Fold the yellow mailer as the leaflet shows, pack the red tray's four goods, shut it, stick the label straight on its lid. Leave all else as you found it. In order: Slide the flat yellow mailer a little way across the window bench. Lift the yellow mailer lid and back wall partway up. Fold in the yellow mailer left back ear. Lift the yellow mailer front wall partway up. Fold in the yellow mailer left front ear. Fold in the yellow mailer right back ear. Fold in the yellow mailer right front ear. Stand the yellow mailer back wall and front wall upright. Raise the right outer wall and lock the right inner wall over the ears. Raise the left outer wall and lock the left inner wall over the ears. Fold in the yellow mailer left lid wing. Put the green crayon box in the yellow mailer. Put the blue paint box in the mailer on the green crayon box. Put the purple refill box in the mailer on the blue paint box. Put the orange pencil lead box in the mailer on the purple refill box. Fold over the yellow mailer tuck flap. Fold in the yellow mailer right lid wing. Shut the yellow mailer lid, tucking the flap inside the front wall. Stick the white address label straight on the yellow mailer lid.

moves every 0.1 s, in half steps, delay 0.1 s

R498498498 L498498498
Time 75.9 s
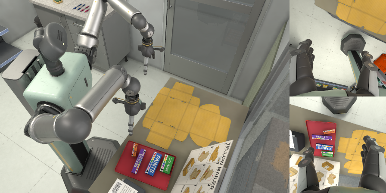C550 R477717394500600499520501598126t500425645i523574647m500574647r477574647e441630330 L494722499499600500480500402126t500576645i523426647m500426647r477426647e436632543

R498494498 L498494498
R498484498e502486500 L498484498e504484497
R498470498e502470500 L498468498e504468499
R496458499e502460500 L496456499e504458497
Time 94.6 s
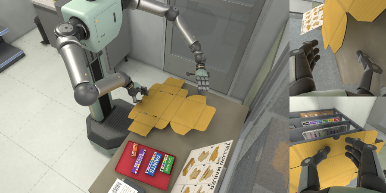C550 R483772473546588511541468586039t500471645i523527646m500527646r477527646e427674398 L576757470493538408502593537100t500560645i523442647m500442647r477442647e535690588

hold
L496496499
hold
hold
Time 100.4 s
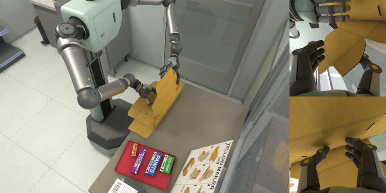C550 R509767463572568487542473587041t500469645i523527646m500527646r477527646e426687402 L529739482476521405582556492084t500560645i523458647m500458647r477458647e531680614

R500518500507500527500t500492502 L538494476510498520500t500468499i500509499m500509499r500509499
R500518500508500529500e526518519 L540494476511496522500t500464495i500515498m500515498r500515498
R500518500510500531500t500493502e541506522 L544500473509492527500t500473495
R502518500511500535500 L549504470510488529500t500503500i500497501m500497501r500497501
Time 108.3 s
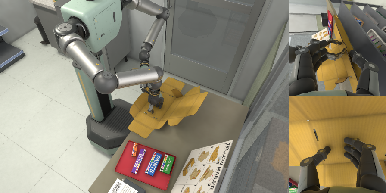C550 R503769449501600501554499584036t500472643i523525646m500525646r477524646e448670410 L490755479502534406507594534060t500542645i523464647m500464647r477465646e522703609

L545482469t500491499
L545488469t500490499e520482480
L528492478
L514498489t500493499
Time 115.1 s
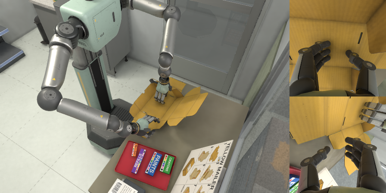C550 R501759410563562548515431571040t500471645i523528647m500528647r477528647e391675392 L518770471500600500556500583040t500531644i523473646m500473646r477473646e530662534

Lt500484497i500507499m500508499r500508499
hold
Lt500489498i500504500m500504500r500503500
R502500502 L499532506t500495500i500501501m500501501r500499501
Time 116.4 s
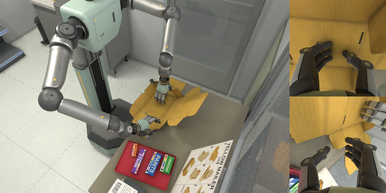C550 R503760410563562547514431571040t500471645i523528647m500528647r477528647e393675392 L518771470500600499556501583026t500521642i523477645m500477645r477479645e531663534

R538512537 Le497512495
R518486547
R486466544 Lr500494502
R474458544 Li500496502
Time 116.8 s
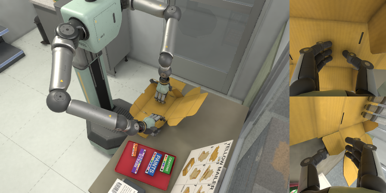C550 R509762417562562548515431571040t500470645i523528647m500528647r477528647e398678393 L518771470500600498556501583026t500521642i523477645m500477645r477479645e531662534

R478460555
R495470564t500501500
R510484569
R524500567504498497500t500502500e525510503
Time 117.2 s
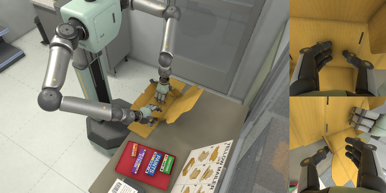C550 R505754428563562547515431571041t500469645i523528647m500528647r477528647e392675392 L518771470500600498556501583026t500521642i523477645m500477645r477479645e531662534

R537516560509496494500e538520507
R542528545513494493500
R542534528513494491500t500502500
R533528514509496494500
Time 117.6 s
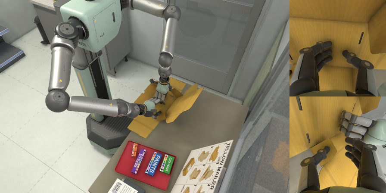C550 R512756441563557552510427567040t500470645i523528647m500528647r477528647e399679393 L518771470500600498556501583026t500521642i523477645m500477645r477479645e531661534

R517514505
hold
hold
hold
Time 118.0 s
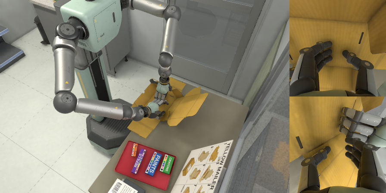C550 R516760443564553556507424564039t500471645i523528647m500528647r477528647e404683395 L518771470500600498556501583026t500521642i523477645m500477645r477479645e531661534

Rt500499500
R486488491495502503500
R456464472487506507500
R437458449487506509500
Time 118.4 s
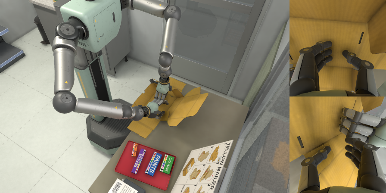C550 R515759442564555554508425566039t500471645i523528647m500528647r477528647e402682394 L518771470500600498556502583026t500521642i523477645m500477645r477479645e531661534

R436472435492504510500
R432490446499502515500
R420502477506502521500
R409510504514500528500
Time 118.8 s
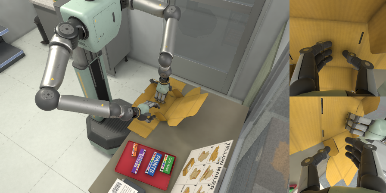C550 R500753430561563548517430570040t500471645i523528647m500528647r477528647e388673392 L518771470500600499556501583026t500521642i523477645m500477645r477479645e531662534

R403512515514500530500
R402516518514500530500e458480504
R404520521514500530500e464484505
R420528530511500522500e473494506
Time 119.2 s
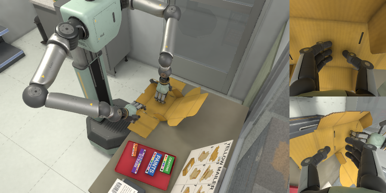C550 R478756432547569554532429562040t500471645i523528647m500528647r477528647e377669393 L518771470500600498556501583026t500521642i523477645m500477645r477479645e531661534

R444540544506500511500e483506506
R478534551e500514502
R516512548e524510495
R541486531e533508493
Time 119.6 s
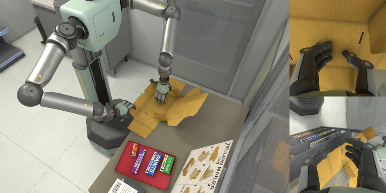C550 R465762441541570558540429558040t500471645i523528647m500528647r477528647e373669394 L518771470500600498556501583026t500521642i523477645m500477645r477479645e531661534

R552466504
R554460493500500502500
R561462500
R564474516
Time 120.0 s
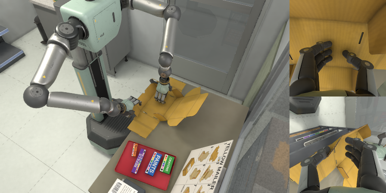C550 R475757444540571558540429558041t500470645i523528647m500528647r477528647e380670392 L518771470500600498556501583026t500521642i523477645m500477645r477479645e531661534

R563488530502500498500
R554500544505500495500
R539514553511500492500
R524524556514500489500t500502499
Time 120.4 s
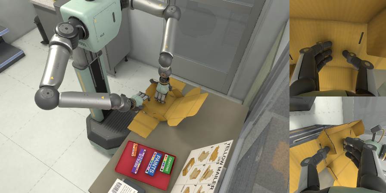C550 R488754450541569560539428557041t500469645i523528647m500528647r477528647e391673392 L518771470500600498556502583026t500521642i523477645m500477645r477479645e531661534

R506532552516500489500
R497528537513500491500
hold
hold
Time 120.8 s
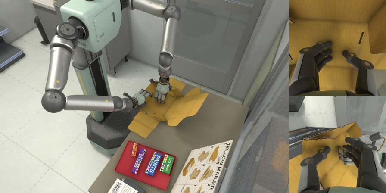C550 R490759460545559567533420549039t500471644i523528647m500528647r477528647e393680393 L518771470500600498556501583026t500521642i523477645m500477645r477479645e531661534

R502500502t500500501
R501490485495500505500
R499472455488500511500t500499501e498462490
R488464431484500511500
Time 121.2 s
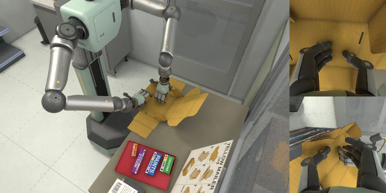C550 R490759459545560566534420550039t500471645i523528647m500528647r477528647e393679393 L518771470500600498556502583026t500521642i523477645m500477645r477479645e531661534

R471470426484500509500
R466476442487494509500 L500516508
R476474464493486505500 L500488508
R493468487493478504500 L500460508
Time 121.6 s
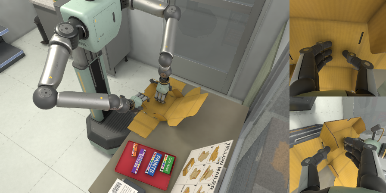C550 R485752445539570559539429559040t500471645i523528647m500528647r477528647e388670392 L519770470500600499556501583027t500522642i523476645m500477645r477478645e531661534

R501460504493472504500 L501434506t500504501
R505456513493470504500 L499442506t500503501i500498500r500498500
R505460513491470504500 L497472505500502500500i500499500
R504470509493476504500 L496494503i500499500
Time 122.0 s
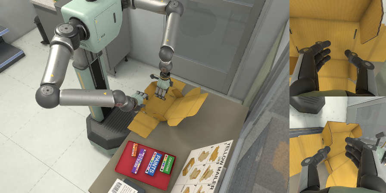C550 R484744443526574562528433569040t500471645i523528647m500528647r477528647e393666391 L519760471500600499556501583038t500528645i523473647m500473647r477473647e533655537

hold
R500498502
hold
hold
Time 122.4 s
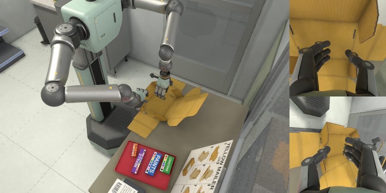C550 R485741444518577562521436574040t500471645i523528647m500528647r477528647e399664391 L519760471500600499556501583039t500529645i523472647m500473647r477472647e533655537

hold
hold
R499500504 L501500506
hold
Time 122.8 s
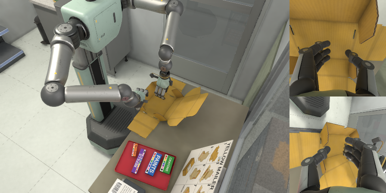C550 R485741444518577562521436574040t500471645i523528647m500528647r477528647e399664391 L519760471500600499556501583039t500529645i523472647m500473647r477472647e533655537

R497500505
hold
hold
R503498514494486499500t500498500i500501500m500501500r500501500 L513468522487496509500t500501500i500499500m500498500r500499500
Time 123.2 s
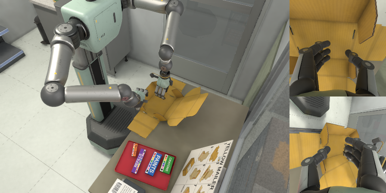C550 R484741444518577562522436574040t500471645i523528647m500528647r477528647e399664391 L519760472500600499556501583039t500529645i523472647m500473647r477472647e533655537

R507498525485470499500t500495500i500505500m500505500r500505500 L527442542475492517500t500505500i500495500m500495500r500496500
R511498533481466498500t500492500i500508500m500508500r500508500e569478507 L537448552474488522500t500508500i500492500m500492500r500492500
R509498533481466498500t500489500i500511500m500510500r500510500 L539466551476482523500t500511500i500490500m500490500r500490500
R506498527481466498500t500488500i500511500m500511500r500511500 L535476544478480523500t500512500i500489500m500488500r500489500
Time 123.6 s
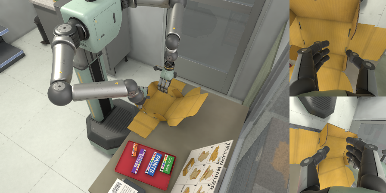C550 R485741448509582557507442581047t500467645i523532647m500532647r477532647e408661391 L524751478490598485551518584047t500533645i523468647m500468647r477468647e540653557

R503500524483468497500t500488500i500512500m500512500r500512500 L535482540480478522500t500512500i500488500m500488500r500488500e510514602
R503500524483468497500t500488500i500512500m500512500r500512500 L537484540482478522500t500512500i500488500m500488500r500488500
R506500527483466497500t500487500i500512500m500512500r500512500 L537486542482478522500t500513500i500488500m500488500r500488500
R506498529481466498500t500487500i500511500m500511500r500511500 L537488540482476524500t500513500i500489500m500489500r500489500
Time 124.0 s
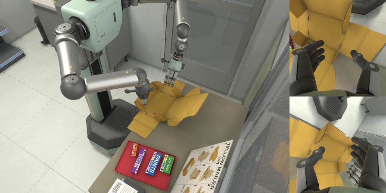C550 R486741453497588547485454587074t500454645i523546647m500546647r477546647e421657394 L531747487477592467531539587074t500546645i523454647m500454647r477454647e543656581

R506498529481466498500t500488500i500511500m500511500r500511500 L536490536482476524500t500513500i500489500m500489500r500489500
R506498529483466497500 L531494524489476525500t500512500i500490500m500490500r500490500
R503502526483468495500e557470531 L525500511493476526500t500508499
R500504520485470495500t500498499e551460532 L518504500497478527500r500496499
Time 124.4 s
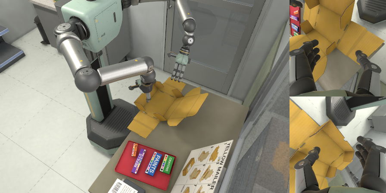C550 R488741459489594532461466585101t500441646i523559647m500559647r477559647e435653400 L539745494469582452507552585102t500561646i523441647m500441647r477441647e541661597

R499508515487472495500e543472530 L516506497500478529500t500502499
R496514509489474494500 L515508493502476530500
R493522505488476492500 L515510493502476530500t500501500
R494522501490478492500 L515506493502478528500
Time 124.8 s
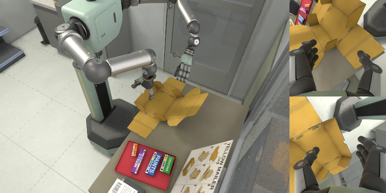C550 R488744462487597519442477578103t500439645i523560647m500560647r477560647e444647406 L543746493461574445480551584109t500564645i523438647m500438647r477437646e540666598

R492524502492478491500 L515508495502478528500
R490524500492478491500 L515508495500476529500
R490526500492478489500 L513508495500476531500
R492526500492480491500 L515506495502478528500
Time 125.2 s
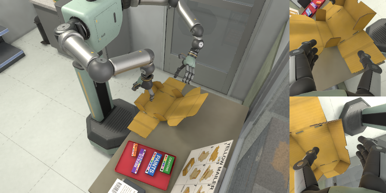C550 R487749462490599510428486568103t500439645i523560647m500560647r477560647e446648407 L547748492456565438455543578110t500565645i523438647m500438647r477437646e539671597

R492528502493482493500 L515508495502478528500
R494532501495486495500 L513508495502476528500
R496536499497492495500 L515508495500476531500
R496538499497496496500 L515508495500476531500e495524493
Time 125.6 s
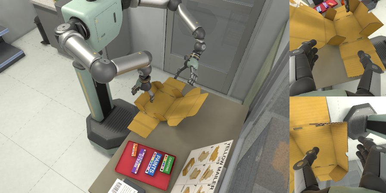C550 R486756462494600504418493558104t500439645i523560647m500560647r477560647e448651409 L551750490454556431433529569110t500565645i523438647m500438647r477437646e538677596

R498538498e507536503 L513508495502478528500
R498524500e502528502 L513506495502478528500
Re502508502 L513508493500476529500
L515506493500476529500
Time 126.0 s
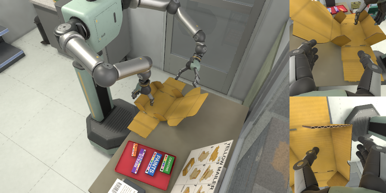C550 R486763462496600503417495556104t500439645i523560647m500560647r477560647e449657409 L555752489455546424418511555110t500565645i523438647m500438647r477437646e537683596

L515508491500478529500
L513508481495480527500
L512508469489482527500
L514510456483482526500
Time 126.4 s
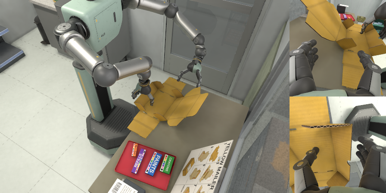C550 R486763462496600503417495556104t500439645i523560647m500560647r477560647e449657409 L559754486459535416409492541110t500565645i523438647m500438647r477437646e534690595

L512508449482484524500
L505504466488492513500
L500500490495498503500
hold
